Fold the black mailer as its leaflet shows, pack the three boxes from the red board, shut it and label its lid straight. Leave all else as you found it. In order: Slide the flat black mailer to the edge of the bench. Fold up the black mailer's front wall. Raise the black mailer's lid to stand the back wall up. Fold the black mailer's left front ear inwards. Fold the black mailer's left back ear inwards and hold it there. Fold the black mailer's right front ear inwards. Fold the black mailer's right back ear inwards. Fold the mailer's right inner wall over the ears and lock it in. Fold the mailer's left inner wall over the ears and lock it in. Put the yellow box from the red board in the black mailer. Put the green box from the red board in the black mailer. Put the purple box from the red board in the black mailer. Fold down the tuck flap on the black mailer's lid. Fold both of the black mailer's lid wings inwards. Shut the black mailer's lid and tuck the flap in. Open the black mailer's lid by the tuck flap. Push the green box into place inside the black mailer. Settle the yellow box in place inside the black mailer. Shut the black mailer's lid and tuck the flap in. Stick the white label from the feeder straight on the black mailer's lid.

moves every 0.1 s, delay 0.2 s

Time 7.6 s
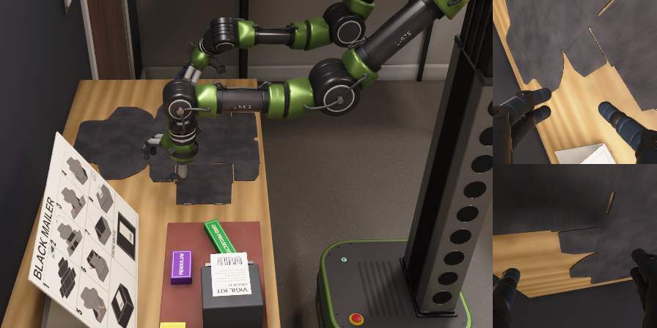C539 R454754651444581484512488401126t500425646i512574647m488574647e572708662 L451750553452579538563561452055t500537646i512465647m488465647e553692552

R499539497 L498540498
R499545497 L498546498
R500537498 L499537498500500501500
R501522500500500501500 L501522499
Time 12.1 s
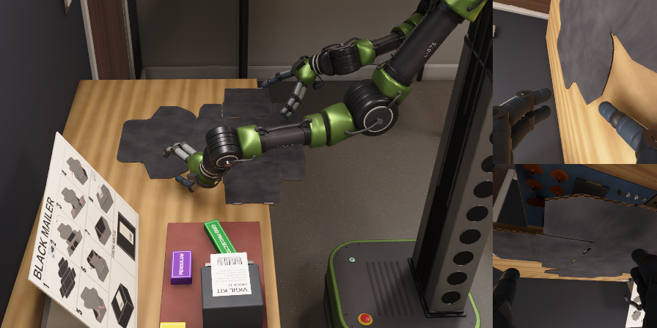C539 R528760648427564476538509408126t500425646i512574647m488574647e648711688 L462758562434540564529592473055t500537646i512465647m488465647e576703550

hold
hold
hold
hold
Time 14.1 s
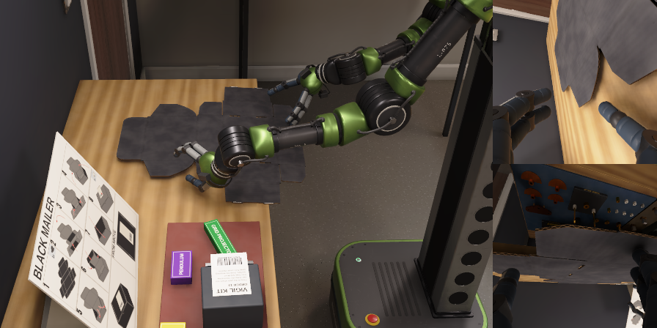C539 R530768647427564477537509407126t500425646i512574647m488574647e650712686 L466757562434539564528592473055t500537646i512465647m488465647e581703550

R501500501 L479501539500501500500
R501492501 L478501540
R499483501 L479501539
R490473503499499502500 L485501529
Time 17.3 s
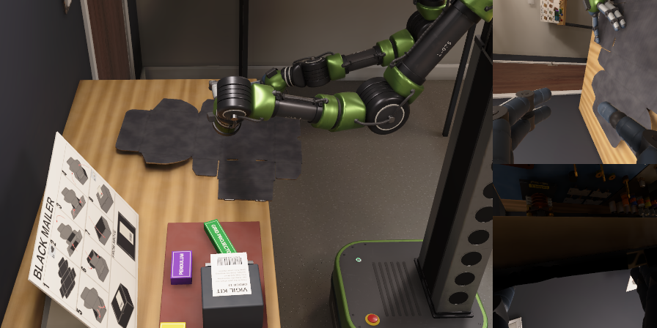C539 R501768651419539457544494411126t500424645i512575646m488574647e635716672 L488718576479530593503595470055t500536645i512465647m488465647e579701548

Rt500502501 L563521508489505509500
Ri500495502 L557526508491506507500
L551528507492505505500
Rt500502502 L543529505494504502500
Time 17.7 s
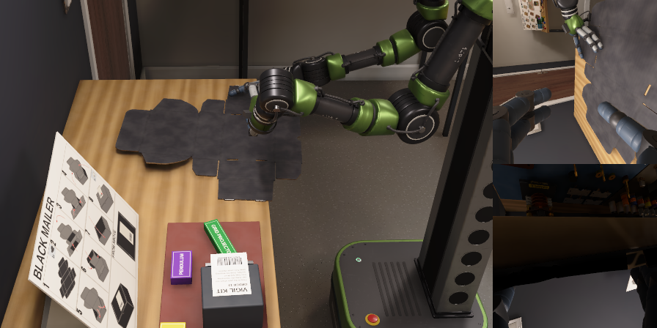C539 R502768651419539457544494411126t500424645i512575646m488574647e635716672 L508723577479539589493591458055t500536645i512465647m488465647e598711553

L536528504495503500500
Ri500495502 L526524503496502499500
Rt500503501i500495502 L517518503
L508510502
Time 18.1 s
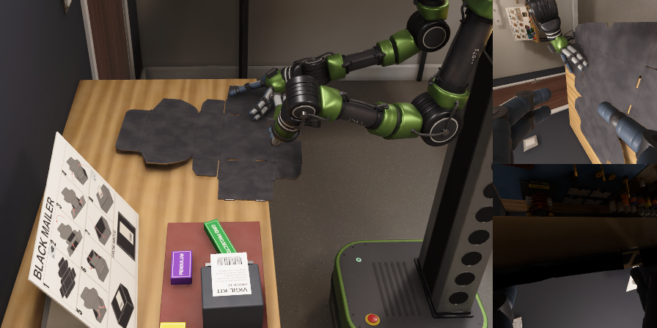C539 R502768651419539457544494411126t500424646i512575646m488574647e635716672 L522731578481545587489588453055t500536645i512465647m488465647e613715557

L499500501
Ri500494502 L485486499502500501500
L470474497504499501500
Rt500503501 L454467495507497499500
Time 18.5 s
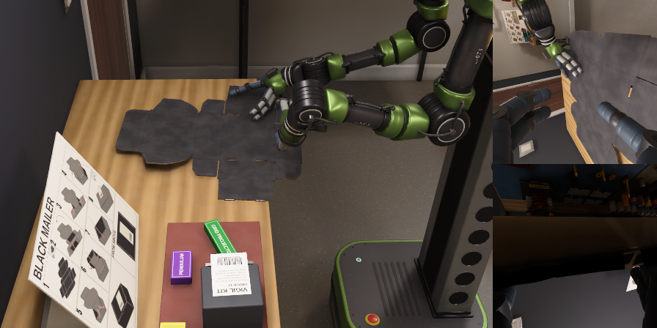C539 R502768651419539457544494411126t500424646i512575646m488574647e635716672 L525734579482546587489587451055t500536645i512465647m488465647e618716558

L442464494509495495500
L433467493511494492500
Ri500493502 L427472492512494490500
Rt500504501 L424481491513496490500
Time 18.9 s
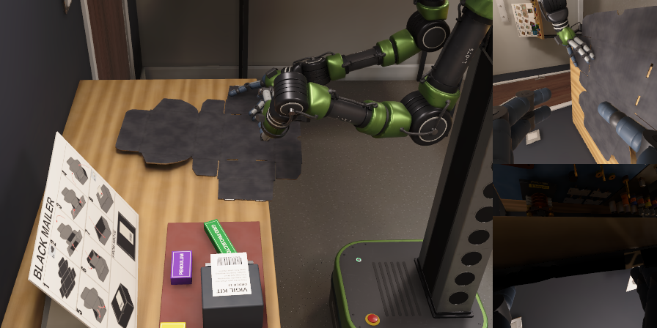C539 R502768651419539457544494411126t500424645i512575646m488574647e634716672 L512725578480540589492590457055t500536645i512465647m488465647e606714555

L423489489514497491500
Ri500493503 L427500481515496495500
Ri500492503 L436509473514495499500
L456511475
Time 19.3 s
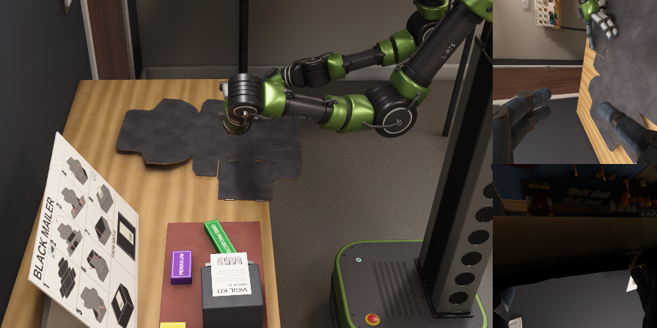C539 R501768651419539457544494411126t500424645i512575646m488574647e635716672 L489719576480530593503595470055t500536645i512465647m488465647e584705550

Rt500504502 L475508483
Ri500491504 L490504492502498501500
hold
hold
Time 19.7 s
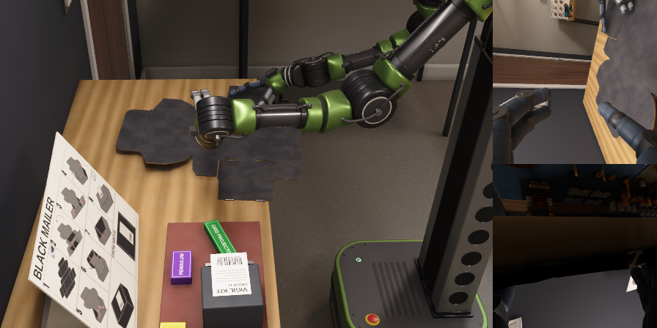C539 R501768651419539457544494411126t500424645i512575646m488574647e635716672 L475721570477520595505598480055t500536645i512465647m488465647e570694544

hold
R502501500i500491503 L511507481499499500500
R501491500501501497500 L524514465498499499500
R500480500504505490500 L545518464496497498500
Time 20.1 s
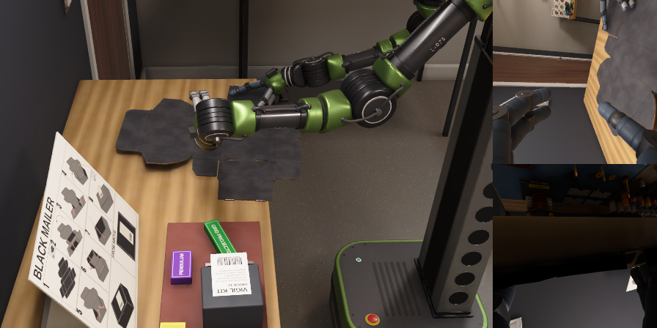C539 R502768651419539457544494411126t500425645i512575647m488574647e635716672 L474721569476520595504598481055t500536645i512465647m488465647e569694543

R499469497507509482500t500504502i500492503 L563516477493495497500
R500469491509512473500t500499500i500501500 L579513495491493496500
R501478485510514467500t500497499i500506498 L587512507490492496500
R500488480510514464500 L590513518489492495500
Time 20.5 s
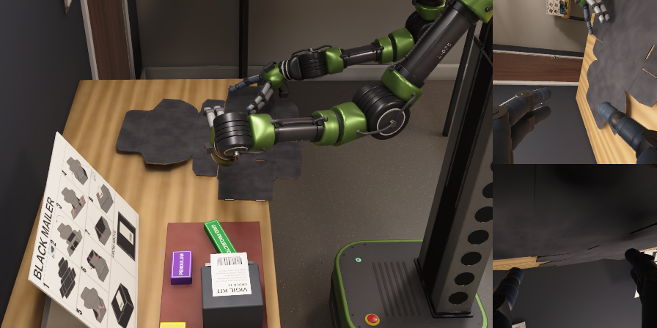C539 R500763652421549464538493408124t500428647i512567649m488574647e635716673 L486727559474525593507597476055t500536645i512465647m488465647e578700541

R498494478510515464500t500498499i500504498 L588516525489492495500
R496495478511515464500 L584521532489492495500
R495496478511516464500i500502499 L580525538489492495500
R496502482511516463500 L574531545489492495500
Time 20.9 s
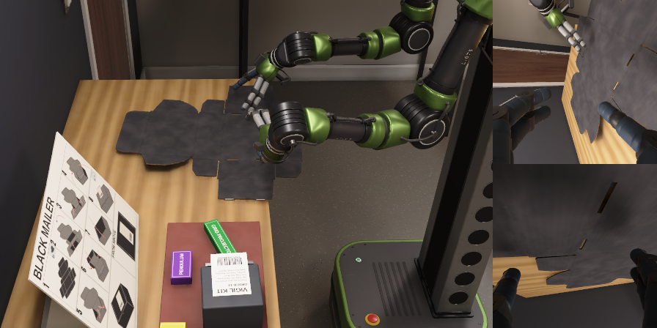C539 R500760647439577480521491403126t500425646i512573647m488574647e622717670 L512731563467537587514593466055t500536645i512465647m488465647e603713550

R496510486511516464500 L568535551489492495500
R498517492509512472500 L560542555491494496500
R499520496 L551548557493495497500
R501523499 L536557555
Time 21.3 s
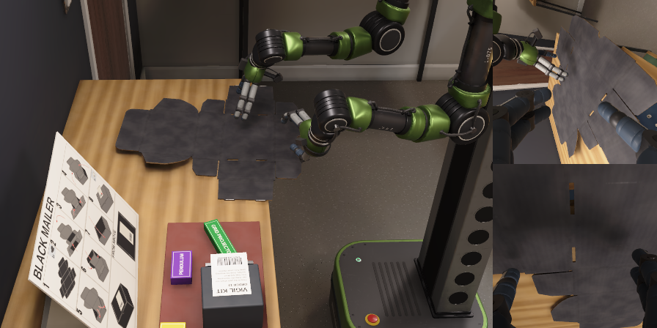C539 R499762642470595496502497400126t500425646i512574647m488574647e599713660 L535741575461549578522587457055t500536645i512465647m488465647e630717561

R502525500501502497500 L521563552
R501521501 L496558550
L473545549
Ri500498501 L467519538
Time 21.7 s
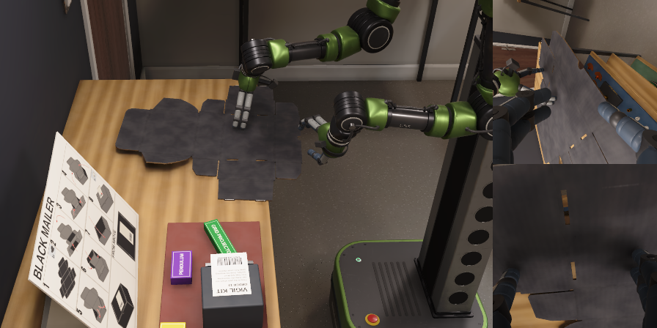C539 R499768641480598500497500400126t500425646i512576646m488574647e589709656 L546758591460553575525585453055t500536645i512465647m488465647e649715562

Ri500497501 L475493524501499500500
Ri500497502 L483472511502498501500
Ri500496502 L487462503503497502500
L482460501503497503500
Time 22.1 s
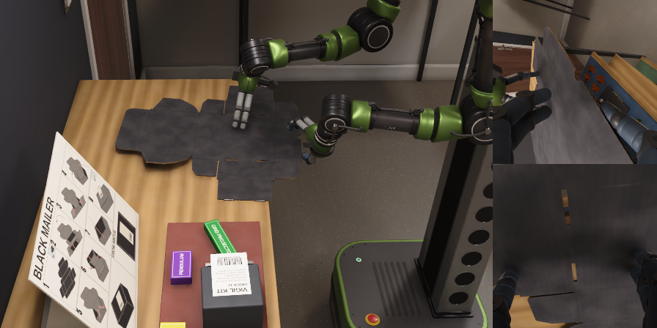C539 R499769641481598499497498400126t500424645i512576646m488574647e589709656 L538763602459553575525585454057t500539645i512465647m488465647e642716559

Ri500496502 L475462500504497503500t500496500
Rt500502501 L467468500503497502500t500494500
Ri500495502 L461475499503497502500
L457484499501497501500t500493500
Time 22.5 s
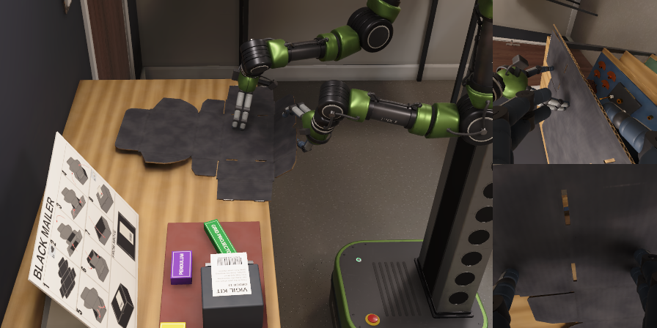C539 R499768641480598499496498400126t500424645i512576646m488574647e589709656 L533752602455549575525587458059t500541645i512465647m488465647e638716559

Ri500494502 L454493500500497500500t500493500
L454503501t500493500
L456511501498498499500
Ri500493503 L466512501
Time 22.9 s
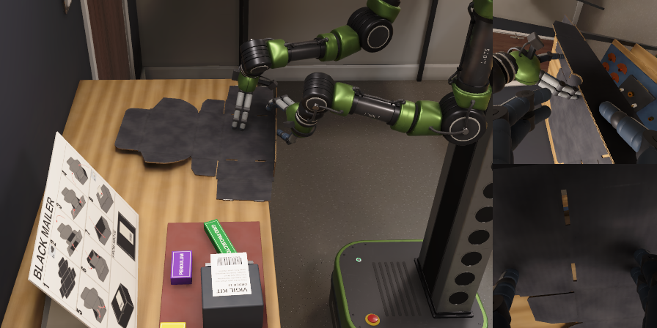C539 R499768641480598499496498400126t500424645i512576646m488574647e589709656 L522749602453549574526587459056t500537646i512465647m488465647e630717560

Rt500503501
L498500499500500501500t500499500
Ri500492503 L516491498t500501500
L530487495502502502500t500502500
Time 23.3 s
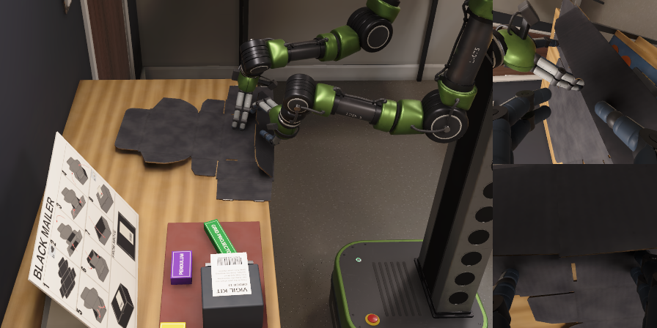C539 R499768641480598499496498400126t500424645i512576646m488574647e589709656 L513752603453550573528587458051t500532645i512465647m488465647e620716561

Ri500491504 L538489491t500503500
Rt500503502 L541496487501503501500t500504500
Ri500490504 L540502483501503501500t500504500
L535510477501504500500t500504500
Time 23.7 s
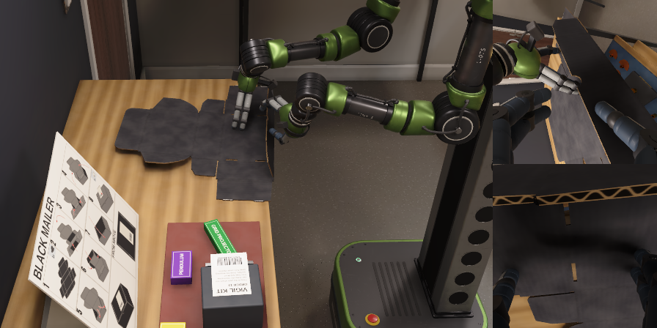C539 R499768641481598499496498400126t500424645i512576646m488574647e589709656 L521749601453548574526587459052t500533645i512465647m488465647e626717561

L528516470501504500500
R502511501t500504501i500490504 L519518463t500501500
L511516459501503501500
Ri500489504 L503512455t500499500
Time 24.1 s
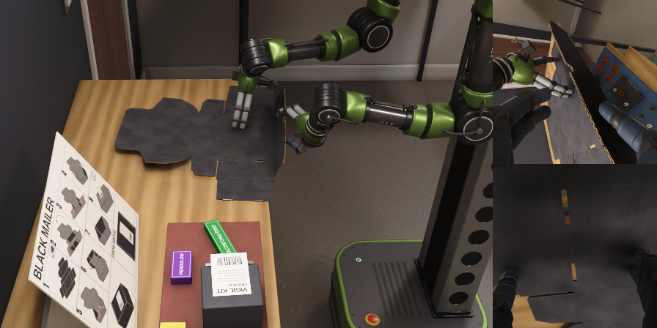C539 R499768641480598499496498400126t500424646i512575646m488574647e589709656 L532751594456548576524588459056t500537645i512465647m488465647e637716560

L498508454500503501500
L496504463500502500500
Rt500504502i500488504 L497502477
hold
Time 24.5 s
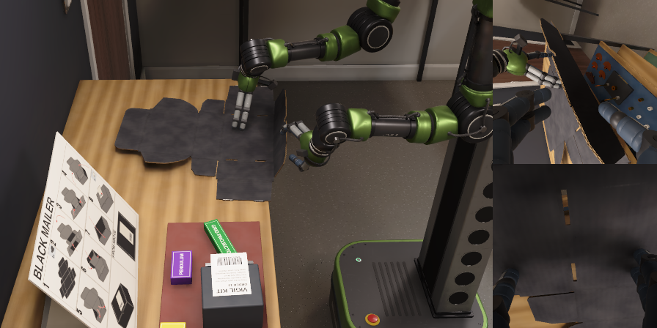C539 R499768641480598499496498400126t500424645i512575646m488574647e589709656 L532755579458546578522589459055t500537645i512465647m488465647e636717562

Ri500488504 L499500497
Rt500505502i500488504
hold
Ri500487504
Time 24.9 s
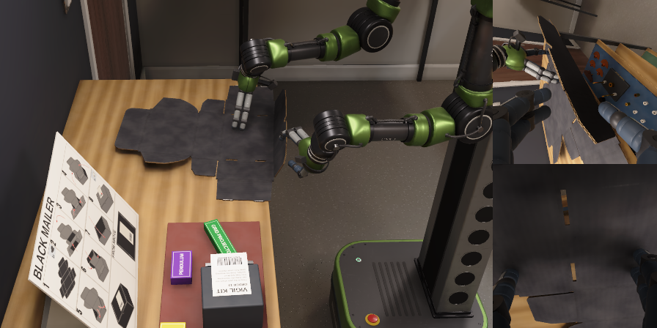C539 R499768641480598499496498400126t500424645i512575646m488574647e589709656 L532755576458547578522588459055t500537645i512465647m488465647e634717562

Rt500505502
hold
Rt500506503 L498501500
Ri500486505
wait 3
R502498501i500485505 L498493478497497497500
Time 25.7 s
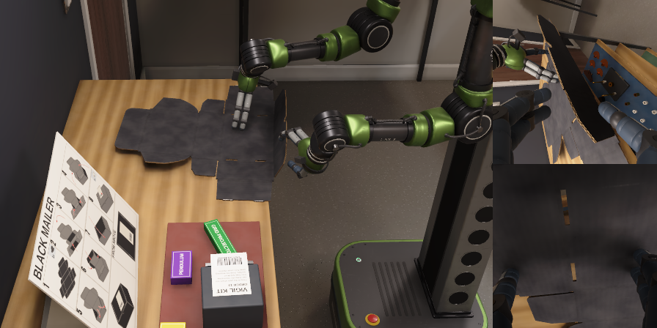C539 R499768641480598499496498400126t500424646i512575646m488574647e589709656 L531756576458547578522588459055t500537645i512465647m488465647e634717562

R501487502502499500500t500506502 L494485457493493495500
R500480504500496504500 L476477447491491493500
R497476508499492509500t500504501 L457474452490489492500
R497476510497489513500t500497499i500504499 L439474464490489491500
R497479512496488515500t500495498i500511497 L428478474489489491500
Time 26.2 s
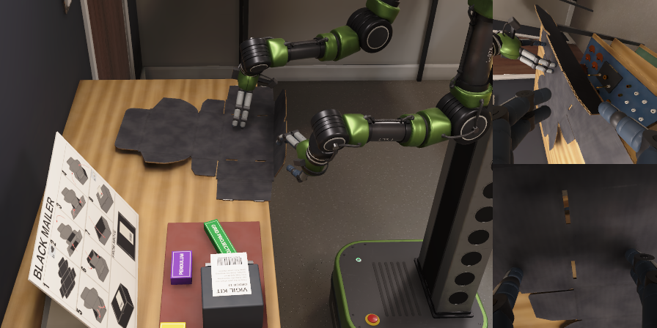C539 R499766641481598500497499400122t500429647i512564650m488574647e589709656 L529753567456552573527585456055t500537645i512465647m488465647e630717561

R499485513495489516500i500511496 L421486483489489491500
R501492516494490517500i500507497 L417495490489490491500
R503497517494491518500 L417506497490490492500
R504500518494492518500 L420517502490489492500
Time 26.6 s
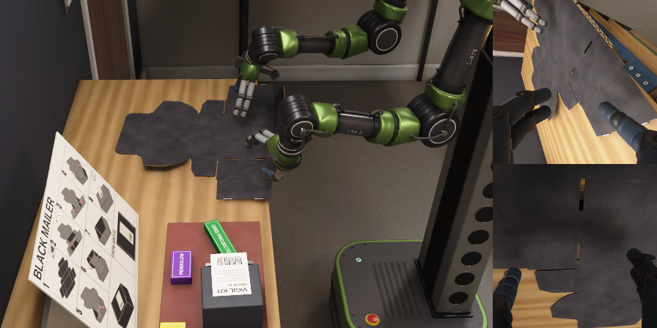C539 R497760644468594494509496400126t500426646i512571648m488574647e598713661 L509747558454563562540577451055t500537645i512465647m488465647e609715555

R505500518494492518500 L433534506489489492500
R506501518494492518500 L449547509490490492500
R506501518493492518500 L471546508492492494500
R506501517493492518500 L489535505
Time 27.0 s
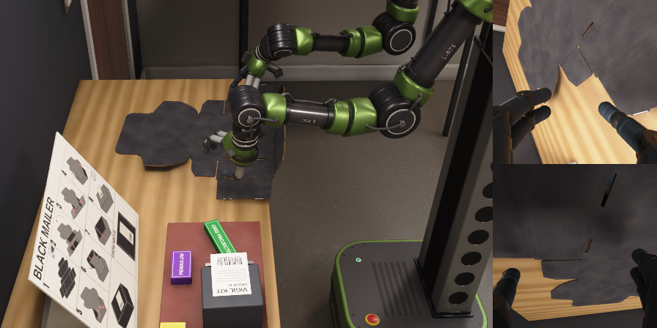C539 R498759649450585484520493402126t500425646i512574647m488574647e613716667 L482753558454575548553567448055t500537645i512465647m488465647e582704554

R506500517493492518500 L503521502
R506500516494492518500 L512510501
R506502515494493519500 L517504500
R505505514494493519500 L519501500
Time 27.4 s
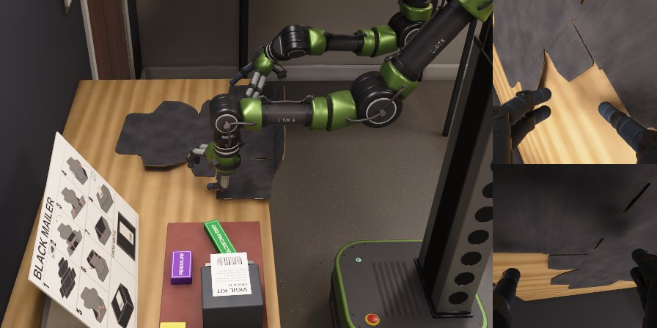C539 R499759654439575475529492405126t500425646i512574647m488574647e623717670 L477763559455579542558562447055t500537645i512465647m488465647e578702555

R504510510493493518500 L520501500
R504516505494493517500 L518499501t500502501
R504521501495494513500 L502491501502498503500
R503524499 L484482502505496506500t500503501
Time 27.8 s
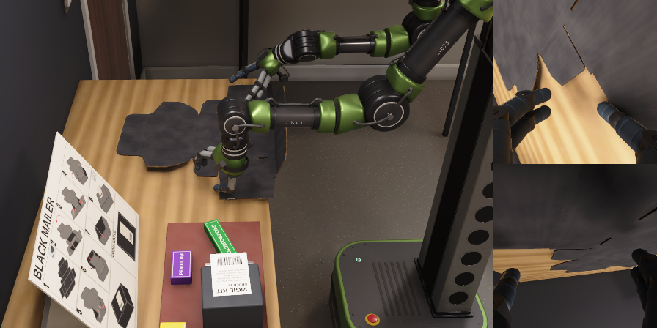C539 R500760658428560466537493407126t500425646i512574647m488574647e632716672 L482764559454579541559562447053t500535645i512465647m488465647e583704555

R502524499 L466481504510498512500t500502500
R501523500 L456486506515501517500t500500499
R501517500 L452493507518505521500
L451497508519506523500t500499500
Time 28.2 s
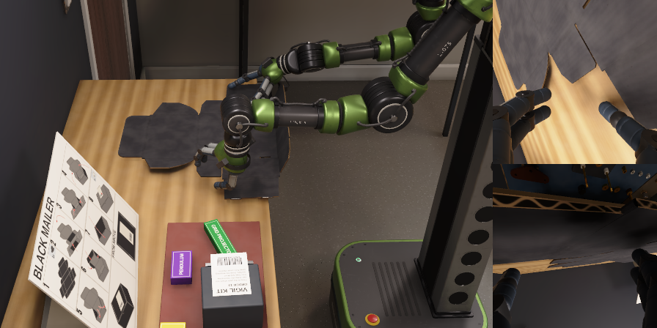C539 R500766658423551460543494410126t500425646i512574647m488574647e634716672 L479760560450575543557566451056t500537646i512465647m488465647e583705555

L448503510515505519500
L447508512510503513500
L459508510
hold
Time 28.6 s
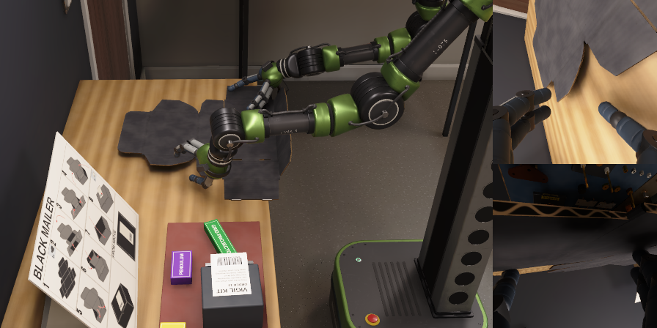C539 R500768658423549459543494410126t500424645i512574646m488574647e633716672 L465758564439554559539584463055t500537645i512465647m488465647e575699551

Ri500499501
L497500501500500501500
hold
hold
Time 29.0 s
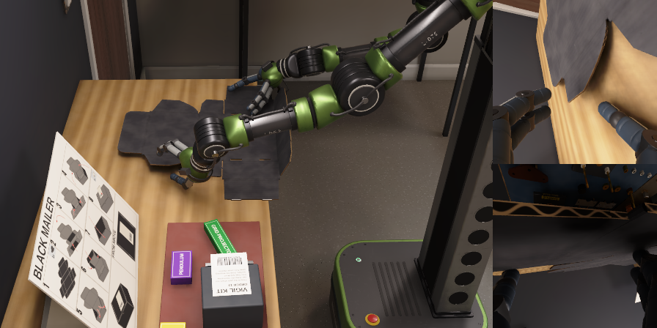C539 R500768658423549460543494410126t500424645i512574646m488574647e634716672 L455760566437547562534588467055t500536646i512465647m488465647e564690550

Rt500501501
L499500502
L498500513
L496501526
Rt500502500 L496500537501501501500
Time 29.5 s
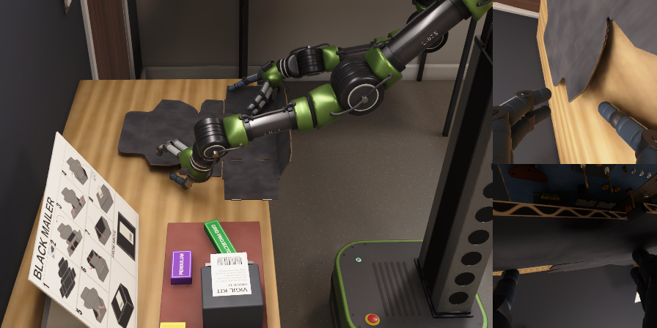C539 R500768658423549459543494410126t500424646i512574647m488574647e634716672 L455760566437547562533588467055t500536646i512465647m488465647e564690550

L497499542502501502500
L501496543504501504500
L503492540507503507500
L505485529511506511500
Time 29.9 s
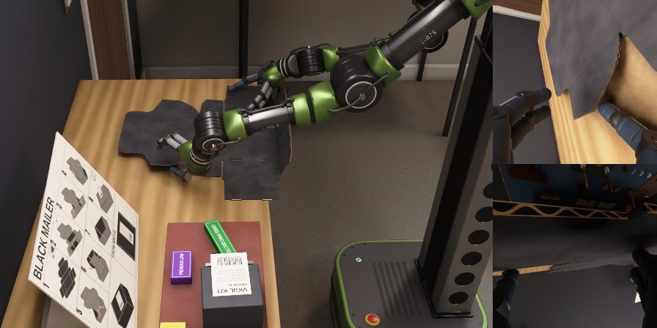C539 R500768658423549459543494410126t500425645i512574647m488574647e634716672 L454760575437546563532589467055t500536646i512465647m488465647e564691554

Ri500498501 L504478515515510514500
Rt500502501 L505467504516513514500
L505457496515515513500
L509449493513518511500
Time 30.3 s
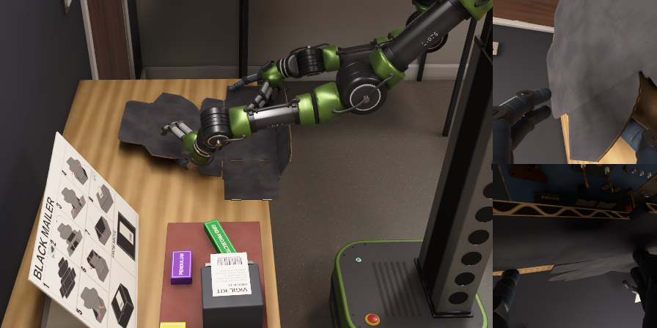C539 R500768658423549459543494410126t500425645i512575647m488574647e634716672 L455757585437534569523594475056t500537646i512465647m488465647e568694556

L513445490512520509500
L520443490508522506500t500497499
L527443490503524502500t500496499
Rt500502502i500497501 L535445493498524499500
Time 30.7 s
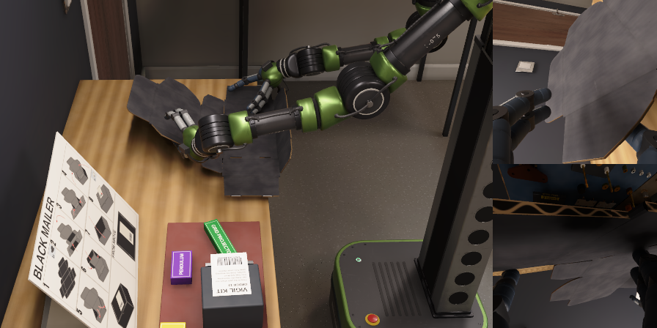C539 R500768658423549459543493410126t500425645i512575647m488574647e634716671 L458743584447516583509599486058t500539646i512465647m488465647e568694552

L542449497494522497500t500496500
Ri500497500 L550459501490518496500t500496500
L557470504487515496500t500496500
L563482506486510498500
